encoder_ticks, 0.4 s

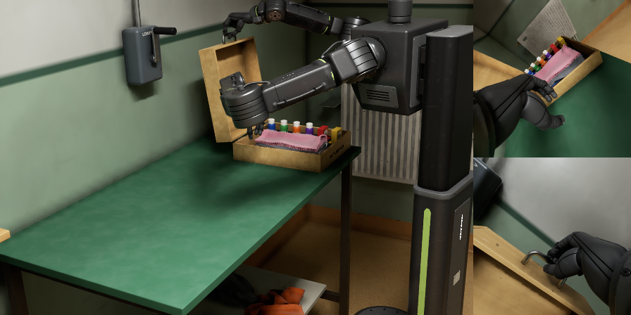R joints 87 22 -67 76 36 -54 49, 729 -38 1235, 52 17 -83, 82 16 55, 4, tips 13 32 104, 19 48 105, 5 48 105, -8 35 50, -18 34 45. L joints 58 61 -68 112 95 -58 -37, 449 171 967, 0 0 -100, -20 98 0, 35, tips 12 -16 104, 20 -63 105, 5 -63 105, -8 -34 56, -18 -32 50. Torso joints 779. Base. Camera -713 1577 1532, 62 -71 -33, -76 -65 -4
3036,2294,1283,2916,2457,1429,2605,4,13,32,104,19,48,105,5,48,105,-8,35,50,-18,34,45,2707,2742,1275,3320,3124,1386,1631,35,12,-16,104,20,-63,105,5,-63,105,-8,-34,56,-18,-32,50,779,0,0,2048

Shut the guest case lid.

3015,2350,1295,3048,2412,1383,2660,4,13,33,104,19,47,105,5,49,105,-8,34,53,-18,34,48,2707,2742,1275,3320,3124,1386,1631,35,12,-15,104,20,-62,105,5,-64,105,-8,-33,56,-18,-32,50,779,0,0,2048
